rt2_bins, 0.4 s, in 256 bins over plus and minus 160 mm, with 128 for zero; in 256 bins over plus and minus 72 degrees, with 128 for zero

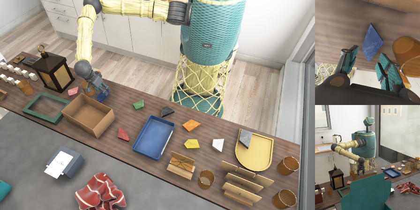R 573 -572 63, -30 12 -95, -36 -93 0, 59. Base. Camera 1332 -11 1002, -60 -17 -78, -25 97 -2

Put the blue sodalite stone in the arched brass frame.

0 125 128 110 128 128 128 121 128 128 128
